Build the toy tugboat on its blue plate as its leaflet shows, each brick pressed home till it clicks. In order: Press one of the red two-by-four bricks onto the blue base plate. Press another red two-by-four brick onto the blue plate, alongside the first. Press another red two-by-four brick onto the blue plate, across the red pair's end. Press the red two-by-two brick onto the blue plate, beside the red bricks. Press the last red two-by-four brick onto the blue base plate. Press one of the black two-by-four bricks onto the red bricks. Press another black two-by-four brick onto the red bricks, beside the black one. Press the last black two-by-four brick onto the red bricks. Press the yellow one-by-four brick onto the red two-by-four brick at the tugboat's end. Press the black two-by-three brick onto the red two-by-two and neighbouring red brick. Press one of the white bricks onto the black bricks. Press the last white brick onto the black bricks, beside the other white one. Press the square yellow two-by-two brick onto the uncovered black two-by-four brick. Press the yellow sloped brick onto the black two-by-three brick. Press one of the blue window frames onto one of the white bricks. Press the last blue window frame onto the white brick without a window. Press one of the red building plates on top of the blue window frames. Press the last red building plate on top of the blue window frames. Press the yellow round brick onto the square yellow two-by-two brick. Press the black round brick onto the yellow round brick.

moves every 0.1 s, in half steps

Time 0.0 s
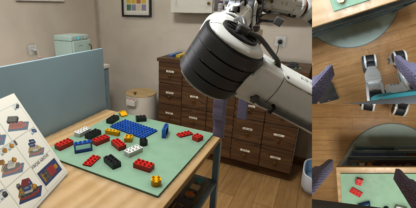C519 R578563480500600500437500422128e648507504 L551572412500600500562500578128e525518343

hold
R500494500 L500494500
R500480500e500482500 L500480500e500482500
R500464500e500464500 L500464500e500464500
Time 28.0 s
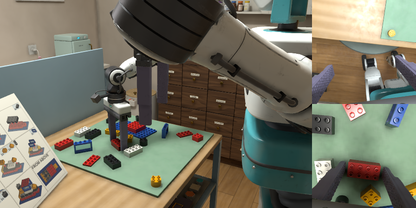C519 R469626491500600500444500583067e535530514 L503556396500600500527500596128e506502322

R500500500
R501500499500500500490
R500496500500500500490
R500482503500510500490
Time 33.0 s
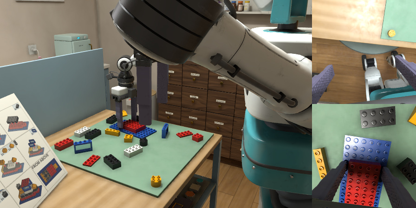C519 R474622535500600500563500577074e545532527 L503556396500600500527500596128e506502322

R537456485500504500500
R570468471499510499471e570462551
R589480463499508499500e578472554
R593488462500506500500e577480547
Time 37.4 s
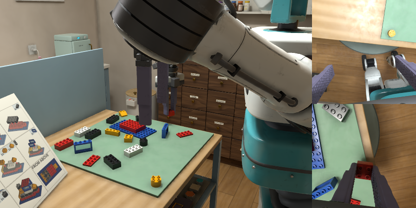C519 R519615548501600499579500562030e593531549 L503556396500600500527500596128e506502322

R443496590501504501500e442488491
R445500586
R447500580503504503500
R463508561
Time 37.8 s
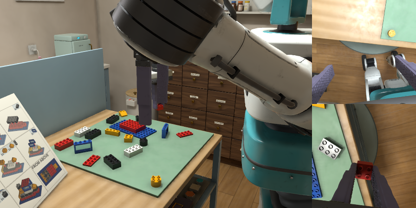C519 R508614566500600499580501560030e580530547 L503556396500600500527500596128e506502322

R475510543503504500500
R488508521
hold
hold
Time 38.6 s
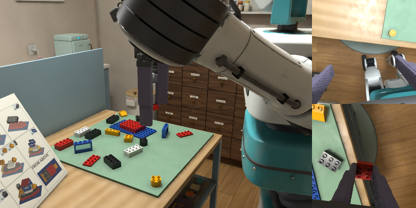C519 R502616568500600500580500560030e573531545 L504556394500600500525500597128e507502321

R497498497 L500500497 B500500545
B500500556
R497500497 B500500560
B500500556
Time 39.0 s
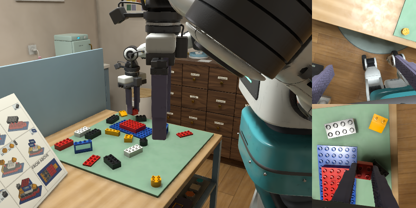C519 R476616549500600500569500573030e552531539 L508556379500600500508500600128e522502308

B500500545
R501500502 B500500529
R502500503
R503500505 L499500503
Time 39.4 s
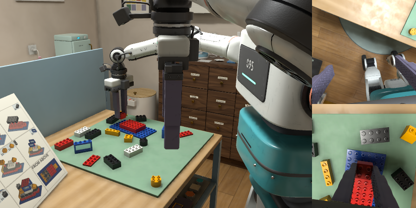C519 R467616540500600501563499578030e539531535 L510556373500600500501500600128e532502302

hold
hold
R499500498
hold
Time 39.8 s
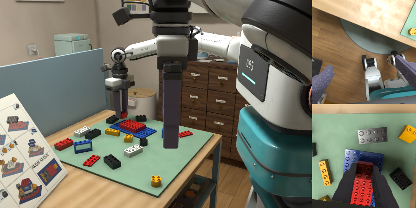C519 R467616541500600500563500577030e540531535 L510556373500600500501500600128e532502302

hold
R500510500
R499520498
R499524498
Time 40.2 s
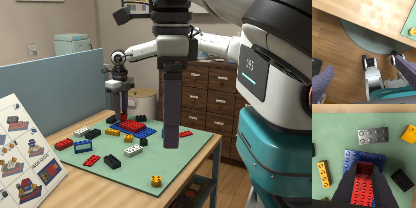C519 R467619541500600500563500577030e540532535 L510556373500600500501500600128e532502302

R499522498
R501520497
R503518498
R502514499
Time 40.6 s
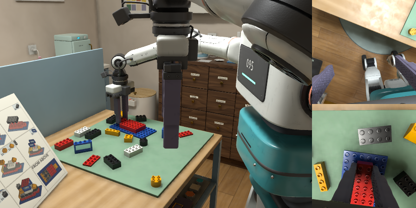C519 R468623540500600500563500577030e539534535 L510556373500600500501500600128e532502302

R500512500
R500512500
R500514500
R500520500
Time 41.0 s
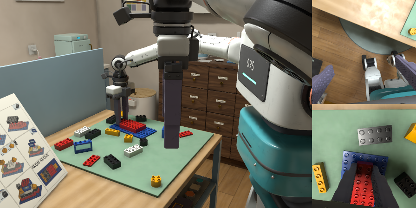C519 R468624540500600500563500577030e539535534 L510556373500600500501500600128e532502302

R500522500
hold
hold
hold
R500510500
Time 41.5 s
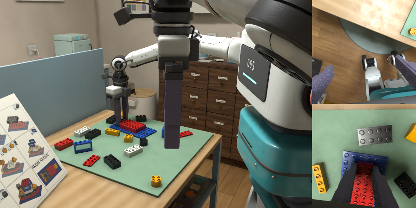C519 R468624540500600500563500577030e539535534 L510556373500600500501500600128e532502302

R500504500500500500512
R500502500
hold
hold
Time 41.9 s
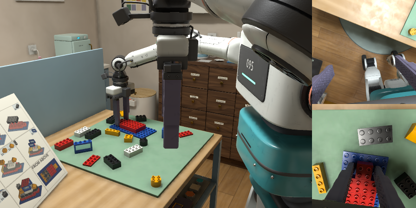C519 R467624540500600500563500577042e539535535 L510556373500600500501500600128e532502302

R500496500
R500476500
R499460503500504500500
R501464521500516500500
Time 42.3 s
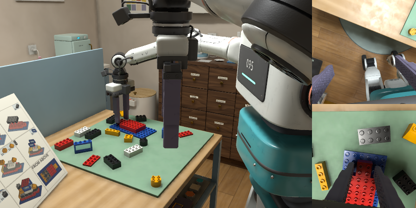C519 R467620541500600500564500577042e540533535 L510556373500600500501500600128e532502302

R502478543500528500535
R503488563500534500500
R503494571500534500500
R501500560500534500500
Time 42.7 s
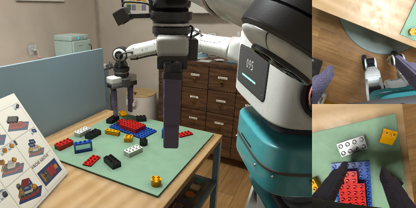C519 R468616553500600500580500560077e539533535 L510556373500600500501500600128e532502302

R501504544500530500500
R499504522502518499500
R500502507
hold
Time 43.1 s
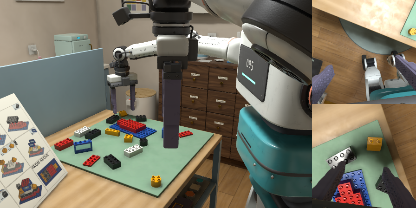C519 R468617559500600500588500547077e537535533 L510556373500600500501500600128e532502302

hold
B500500501
B500500508
B500500522
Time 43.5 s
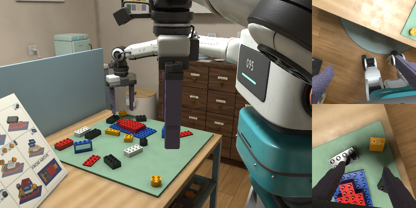C519 R466617557500600500587500549077e536535533 L511556372500600500500500600128e533502302

R498500497 B500500538
L501500497 B500500552
R498500496 L501500497 B500500562
B500500568
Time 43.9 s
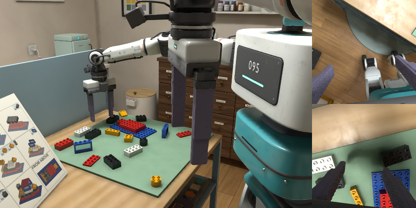C519 R443617533500600500578500563077e519535522 L518556358500600500483500599128e549502294

R499500498 B500500569
B500500567
B500500561
B500500551
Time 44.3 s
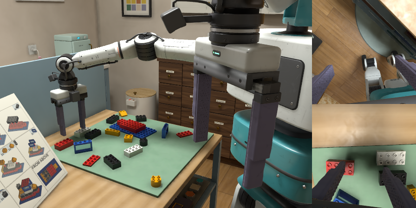C519 R422617500500600501564499577077e497535504 L530556344500600500464500593128e574502287

R501500504 B500500538
B500500523
R500500504
R500500504 L498500502
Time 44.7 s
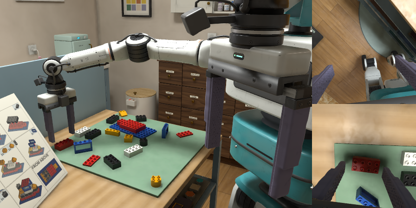C519 R417617491500600501560499580077e491535497 L534556340500600500459500591128e584502285

hold
hold
hold
R502514500
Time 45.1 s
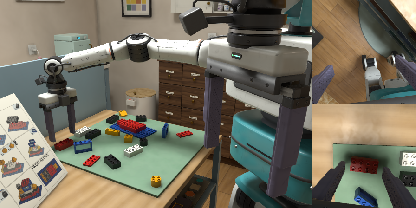C519 R417617491500600501560500580077e491535497 L534556341500600500459500591128e583502286

R502528500500498500500
R502536500
R500534498
R500524500
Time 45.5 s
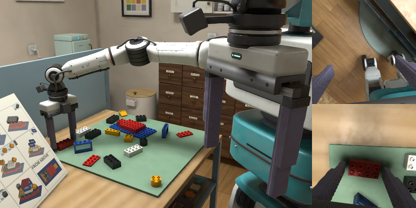C519 R418624491500600501559499581077e490538496 L534556341500600500459500591128e583502286

R500512500
R500506500
hold
hold
R500498500500500500460
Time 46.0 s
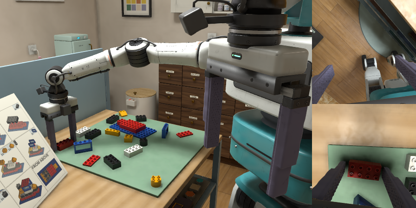C519 R418626491500600501559499581077e490539496 L534556341500600500459500591128e583502285

R500498500500500500460
R500500500500500500460
hold
R500500500500500500490
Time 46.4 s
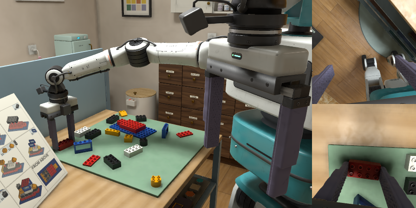C519 R418625491500600501559499581062e490539496 L534556341500600500459500591128e583502285

R500500500500500500490
R502498502500500500490
R511484505
R523468510500502500500
R550464519
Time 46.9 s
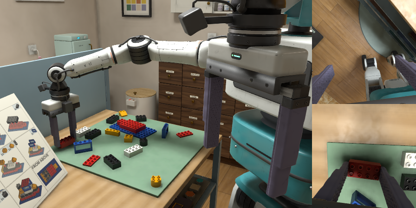C519 R420622492500600501559499580062e493536500 L534556341500600500459500591128e583502285

R575468528
R590476533498502500500
R594482533
R594486535500502498500
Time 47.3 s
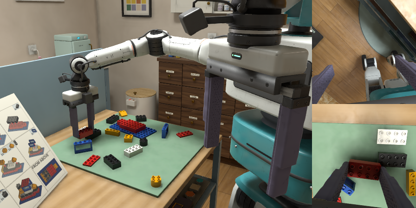C519 R438616499498600500560501580062e510534520 L534556341500600500459500591128e583502286

R594490535
R594492535
R594492537500502498500
R594496537e594534537
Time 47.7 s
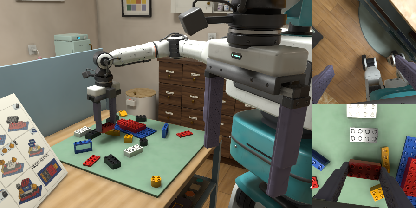C519 R459614506499600501561500579062e529539532 L534556341500600500459500591128e583502285

R594498537e595538528
R594500535e595534520
R592502535500502498500e592526513
R588504533e591522507
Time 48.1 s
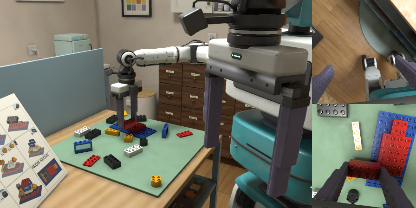C519 R479614514499600501562500578062e551547537 L534556341500600500459500591128e583502285

R578506530500502498500e580520500
R559510522500502498500e562512498
R538512514500502498500e536508496
R519510508
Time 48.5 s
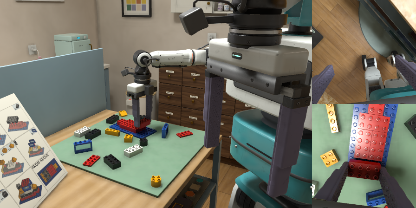C519 R492616519499600501563500577062e565550537 L534556341500600500459500591128e583502285

R506504501
hold
hold
R500516502
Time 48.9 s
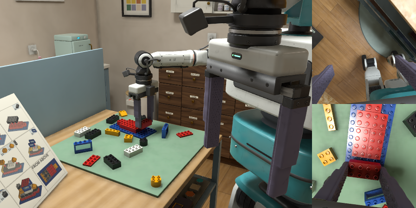C519 R493617519500600501563500577062e566550537 L534556341500600500459500591128e583502285

R498530504
R496528502
R496520502
R498514502
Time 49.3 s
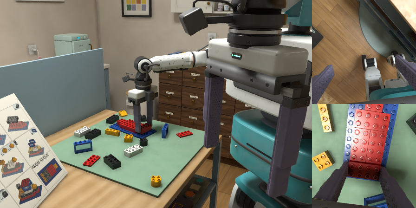C519 R493622520500600501563500577062e566550537 L534556341500600500459500591128e583502285

R500512500
R500512500
R500518500
R500524500e498510498
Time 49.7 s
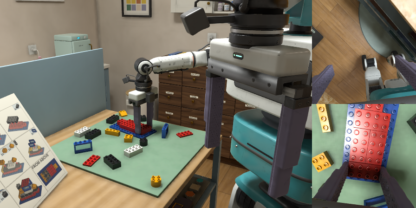C519 R493624520500600501563499577062e565549537 L534556340500600500459500591128e583502285

R500526500
R500524500
hold
hold
R500514500
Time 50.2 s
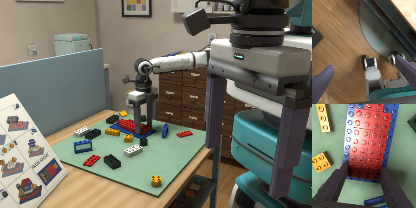C519 R493624520500600501563499577062e565550537 L534557340500600500459500591128e583502285

R500504500498500500512
R500502500
hold
hold
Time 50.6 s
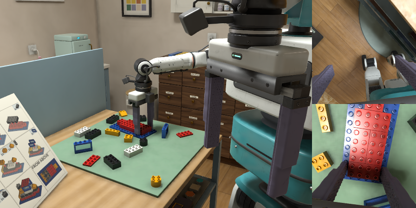C519 R493624520500600500563500578074e565550537 L534556340500600500459500591128e583502286

R500500500
hold
R500496498
R500478498
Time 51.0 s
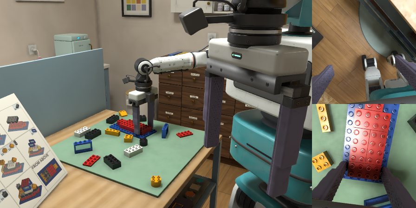C519 R493623520500600500563500577074e566550537 L534556341500600500459500591128e583502286

R494462499
R465460496500496500500
R433470493500492498503e428490503
R412480489500492498500e407486499
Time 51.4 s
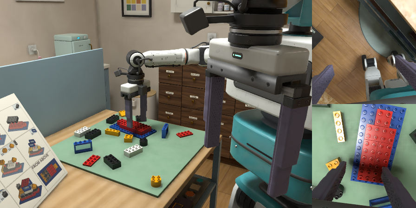C519 R483615519500600500560500580074e558548537 L534556341500600500459500591128e583502286

R406488488500494500500e403476494
R404494488e406472488
R404498490500496502500
R404500490500494502500
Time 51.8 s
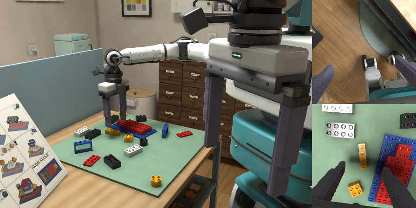C519 R462614516500600500557500582077e537542535 L534556341500600500459500591128e583502285

R408502489
R412504489500496502500
R425508490502494502500
R443512494502494502500
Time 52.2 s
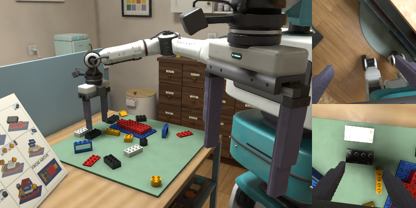C519 R444615514500600500554500584077e518536527 L534556341500600500459500591128e583502285

R463512496500494502500
R482508500
R494504501
hold
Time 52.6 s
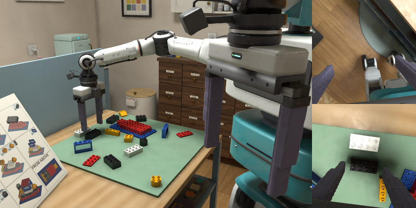C519 R440617514500600500552500585077e514535523 L534556341500600500459500591128e583502285

hold
R500514500500500500500
R500528500
R500534500
